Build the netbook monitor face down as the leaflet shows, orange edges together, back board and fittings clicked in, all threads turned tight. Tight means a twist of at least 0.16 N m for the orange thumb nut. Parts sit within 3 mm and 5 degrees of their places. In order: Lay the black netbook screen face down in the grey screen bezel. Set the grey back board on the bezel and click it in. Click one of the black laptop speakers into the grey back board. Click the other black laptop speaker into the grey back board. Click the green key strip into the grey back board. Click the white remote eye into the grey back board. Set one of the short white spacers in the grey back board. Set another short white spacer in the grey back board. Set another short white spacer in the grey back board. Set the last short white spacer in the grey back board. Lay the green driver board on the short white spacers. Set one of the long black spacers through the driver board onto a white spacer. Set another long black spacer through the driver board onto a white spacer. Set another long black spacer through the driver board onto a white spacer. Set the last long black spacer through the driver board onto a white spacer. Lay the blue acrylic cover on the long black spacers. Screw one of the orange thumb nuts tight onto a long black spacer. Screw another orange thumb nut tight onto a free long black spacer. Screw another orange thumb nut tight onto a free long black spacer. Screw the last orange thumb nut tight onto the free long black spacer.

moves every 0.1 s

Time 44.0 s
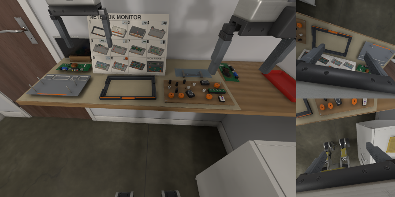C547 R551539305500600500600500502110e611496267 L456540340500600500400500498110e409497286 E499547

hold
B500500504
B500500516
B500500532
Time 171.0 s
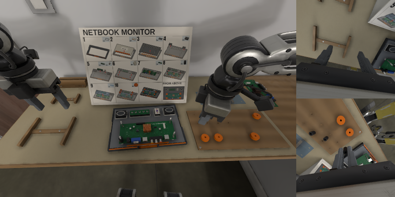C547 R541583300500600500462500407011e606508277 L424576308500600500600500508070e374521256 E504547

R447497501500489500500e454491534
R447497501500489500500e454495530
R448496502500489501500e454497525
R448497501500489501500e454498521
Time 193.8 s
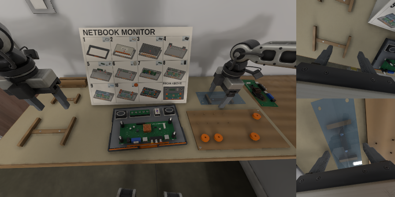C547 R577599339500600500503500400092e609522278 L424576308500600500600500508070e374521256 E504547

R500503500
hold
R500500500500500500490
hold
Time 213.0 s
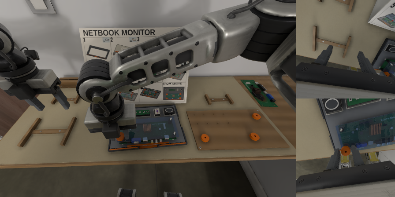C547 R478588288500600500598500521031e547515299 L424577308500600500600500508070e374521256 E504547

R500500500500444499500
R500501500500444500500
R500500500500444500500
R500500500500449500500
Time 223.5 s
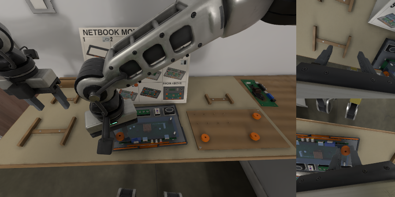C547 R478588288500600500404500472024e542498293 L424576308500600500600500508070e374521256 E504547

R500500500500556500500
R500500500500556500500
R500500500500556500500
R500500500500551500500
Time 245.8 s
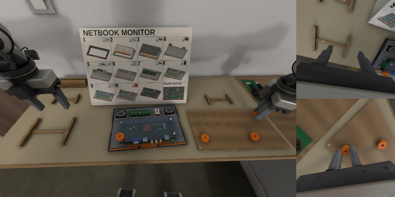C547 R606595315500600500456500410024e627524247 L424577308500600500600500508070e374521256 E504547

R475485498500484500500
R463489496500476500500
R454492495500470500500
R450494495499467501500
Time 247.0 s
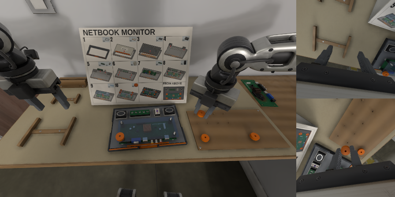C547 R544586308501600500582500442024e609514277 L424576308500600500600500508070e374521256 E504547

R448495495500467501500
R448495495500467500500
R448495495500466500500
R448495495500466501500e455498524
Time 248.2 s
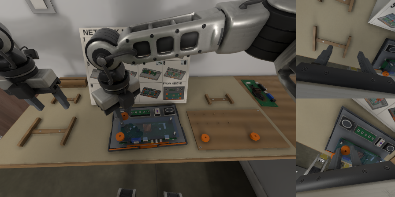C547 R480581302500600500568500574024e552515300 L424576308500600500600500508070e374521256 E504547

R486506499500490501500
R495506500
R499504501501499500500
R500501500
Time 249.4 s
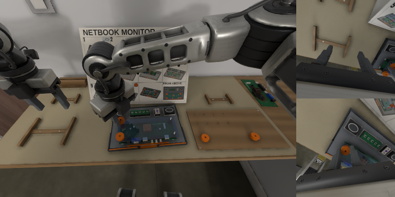C547 R477587302500600500563500578024e548518300 L424576308500600500600500508070e374521256 E504547

R500505500e499500500
R500503500e500499500
Re500500500
hold
hold
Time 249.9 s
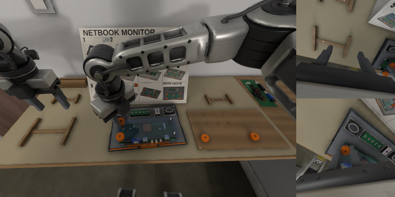C547 R477587302500600500563500578024e548518300 L424577308500600500600500508070e374521256 E504547

hold
R500502500500513500500
R500502500500528500500
R500502500500541500500
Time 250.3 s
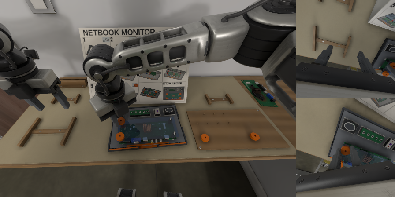C547 R477587302500600500581500558024e548518300 L424576308500600500600500508070e374521256 E504547

R500502500500550500500
R500502500500554500500e499492498
R501502500500555500500
R501502500500555500500
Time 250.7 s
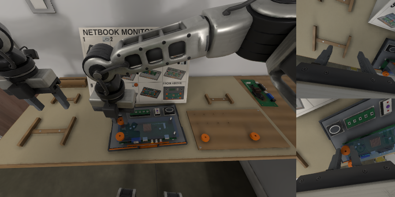C547 R477587302500600500599500483024e547515299 L424576308500600500600500508070e374521256 E504547

R501502500500555500500
R501502500500556500500
R501502500500556500500e497489497
R501502500500555500500
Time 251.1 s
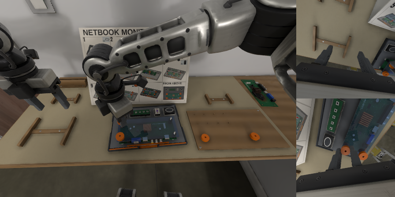C547 R477587302500600500555500417024e546511299 L424576308500600500600500508070e374521256 E504547

R501502500500555500500
R501502500500555500500
R501502500500555500500
R501502500500555500500
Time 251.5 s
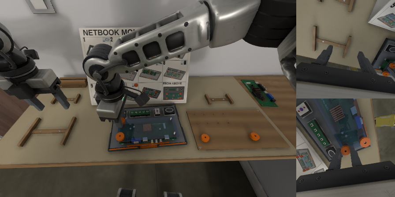C547 R477587302500600500478500402024e545508297 L424576308500600500600500508070e374521256 E504547

R501502500500556500500e494486494
R501502500500556500500
R501502500500555500500
R501502500500555500500
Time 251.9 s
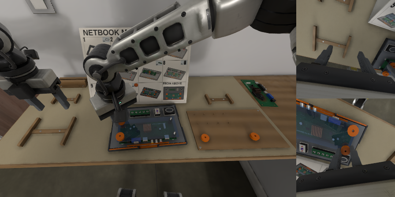C547 R477587302499600500414500449024e542502295 L424576308500600500600500508070e374521256 E504547

R501502500500555499500
R501502500500555499500
R501502500500555500500
R501502500500555500500e492490493
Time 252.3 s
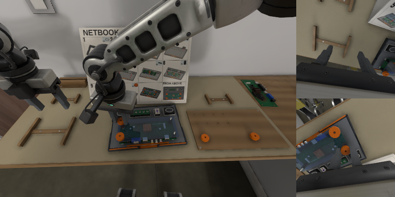C547 R477587302500600500404500527024e539497292 L424576308500600500600500508070e374521256 E504547

R501502500500556500500e495496497
R500502500500556500500e499500500
R500502500500554500500
R500502500500545500500
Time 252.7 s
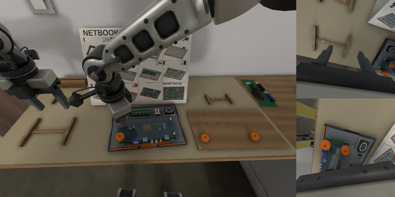C547 R477588302500600500452500587024e537495290 L424577308500600500600500508070e374521256 E504547

R500502500500535500500
R500502500500520500500
hold
hold
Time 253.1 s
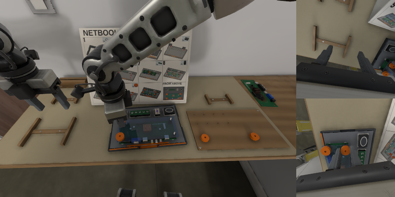C547 R477588302500600500474500597024e536493288 L424577308500600500600500508070e374521256 E504547

R500502500500501500510
R500502500500501500508
R500501500500498500500
R500500500500486500500
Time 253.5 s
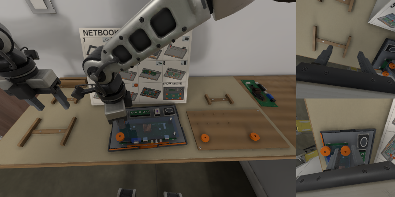C547 R477588302500600500471500596032e536493288 L424577308500600500600500508070e374521256 E504547

R500500500500473500500
R500500500500459500500
R500499500500449500500
R500500500500445500500
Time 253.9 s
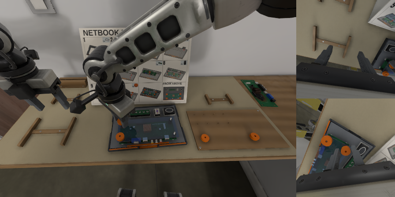C547 R477588302500600500419500559032e539497291 L424577308500600500600500508070e374521256 E504547

R500500500500445500500
R500500500500444500500
R500500500500444500500
R500500500500444500500
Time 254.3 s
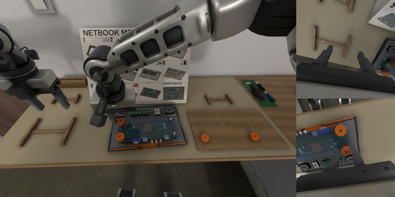C547 R477588302500600500402500480032e543503295 L424577308500600500600500508070e374521256 E504547

R500500500500444500500
R500500500500444500500
R500501500500444500500
R500501500500444500500
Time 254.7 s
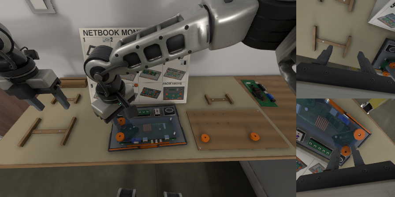C547 R477588302500600500450500414032e545509298 L424577308500600500600500508070e374521256 E504547

R500500500500444500500
R500500500500444500500
R500500500500444500500
R500500500500444500500e501505501
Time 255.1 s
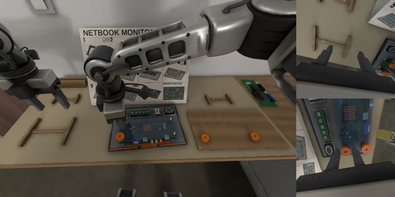C547 R477588302500600500530500405032e547513299 L424577308500600500600500508070e374521256 E504547

R500500500500444500500
R500500500500444500500
R500500500500444500500
R500500500500444500500
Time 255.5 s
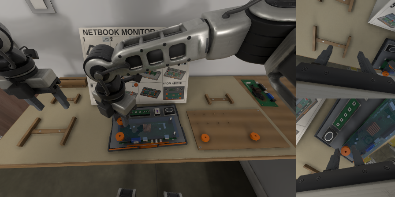C547 R477588302500600500591500458032e547516300 L424576308500600500600500508070e374521256 E504547

R500500500500444500500
R500500500500444500500
R500500500500444500500
R500500500500444500500
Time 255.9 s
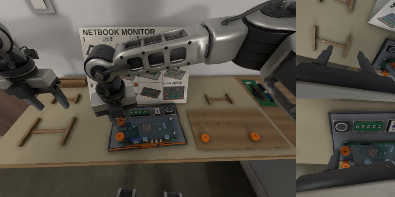C547 R477588302500600500592500540032e548519300 L424576308500600500600500508070e374521256 E504547

R500500500500446500500e499501500
R500501500500454500500
R500500500500465500468
R500500500500480500500
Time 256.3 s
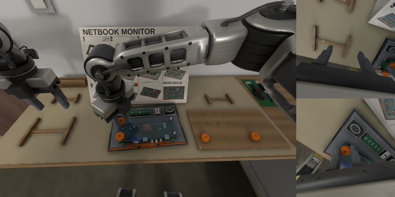C547 R477587302500600500552500585023e549520301 L424576308500600500600500508070e374521256 E504547

hold
hold
R500500500500502500500
R500500500500513500500
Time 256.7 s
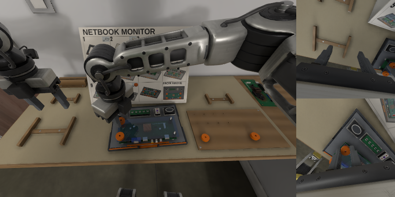C547 R477587302500600500553500585023e549520301 L424576308500600500600500508070e374521256 E504547

R500500500500527500500
R500500500500541500500
R500500500500551500500
R500500500500555500500
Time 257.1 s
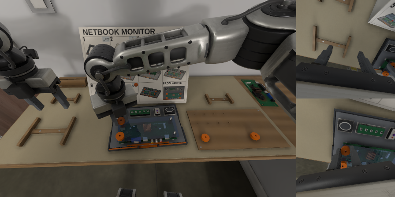C547 R477587302500600500593500536023e548519300 L424576308500600500600500508070e374521256 E504547

R500500500500556500500
R500500500500557500500
R500500500500556500500
R501500500500556500500e498489498
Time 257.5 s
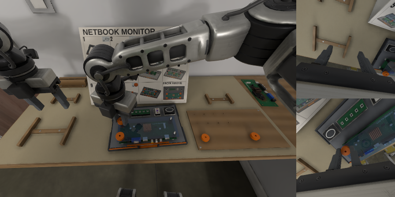C547 R477588302500600500589500455023e548517300 L424576308500600500600500508070e374521256 E504547

R501500500500556500500
R501500500500556500500
R500500500500557500500
R500500500500557500500
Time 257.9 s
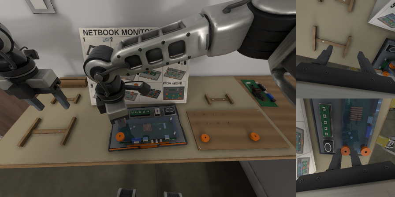C547 R477588302500600500526500403023e547513299 L424576308500600500600500508070e374521256 E504547

R500500500500556500500
R500500500500556500500
R500500500500556500500
R500500500500556500500e496486495
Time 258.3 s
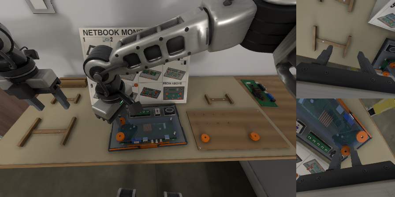C547 R477588302500600500446500416023e545510298 L424576308500600500600500508070e374521256 E504547

R500500500500556500500
R500500499500556500500
R500500499500556500500
R500500499500556500500
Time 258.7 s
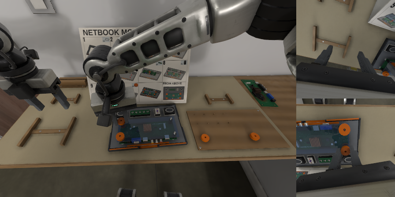C547 R477588302500600500401500484023e543504296 L424576308500600500600500508070e374521256 E504547

R500500499500556500500
R500500500500556500500
R500500500500556500500
R500500500500556500500
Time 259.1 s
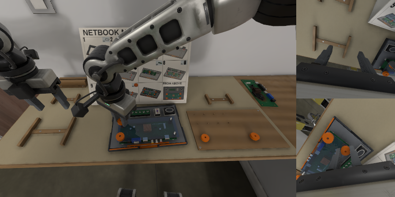C547 R477588302500600500422500562023e540499293 L424576308500600500600500508070e374521256 E504547

R500500500500554500500
R500499500500546500500
R500499500500535500500
R500499500500520500500
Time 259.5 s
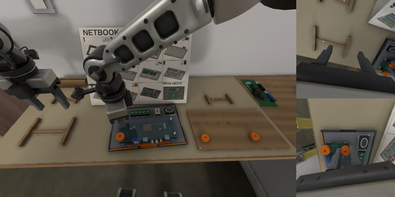C547 R477588302500600500472500596023e537495290 L424576308500600500600500508070e374521256 E504547

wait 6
R500498500
hold
hold
R499498500501500500510
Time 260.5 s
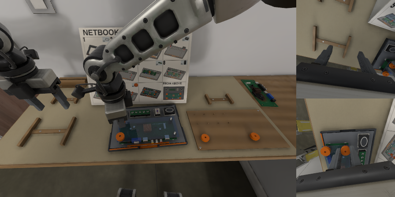C547 R477588302500600500474500597023e537494289 L424576308500600500600500508070e374521256 E504547

R499498500500500500509
hold
R501501500
R501501500500493500500
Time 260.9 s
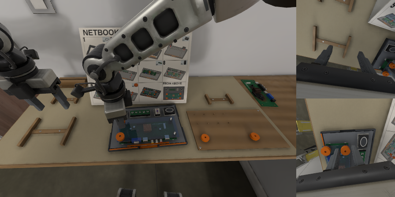C547 R477588302500600500473500596032e537494289 L424576308500600500600500508070e374521256 E504547

R500501500500480500500
R500500500500466500500
R500500500501454500500
R501500500501447500500
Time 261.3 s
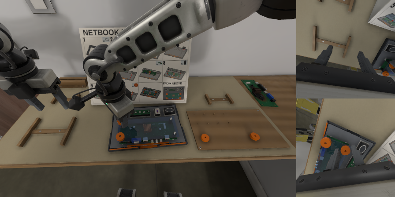C547 R477588302500600500426500567032e540497292 L424576308500600500600500508070e374521256 E504547

R500500500500444500500
R500500500500444500500
R500500500500444500500
R500500500500444500500
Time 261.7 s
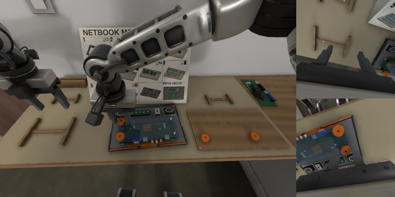C547 R477587302500600500401500490032e543503295 L424576308500600500600500508070e374521256 E504547

R500500500500444500500
R500500500500444500500
R500500500500444500500e503508503
R500500500500444500500
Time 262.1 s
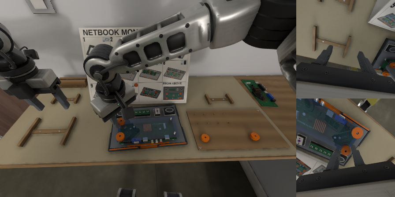C547 R477587302500600500441500419032e545508297 L424576308500600500600500508070e374521256 E504547

R500500500500444500500
R500500500500444500500
R499500500500444500500
R500501500500444500500
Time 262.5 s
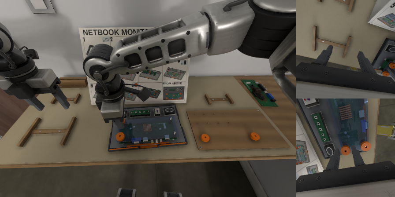C547 R477587302500600500520500402032e547513299 L424576308500600500600500508070e374521256 E504547

R500500500500444500500
R500500500500444500500
R500500500500444500500e502504501
R500500500500444500500
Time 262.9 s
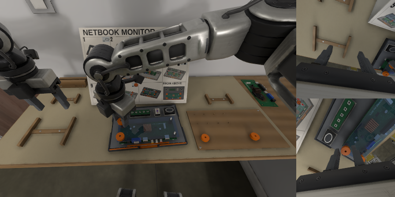C547 R477588302500600500586500449032e547516300 L424576308500600500600500508070e374521256 E504547

R500500500500444500500
R500500500500444500500
R500500500500444500500
R500500500500444500500
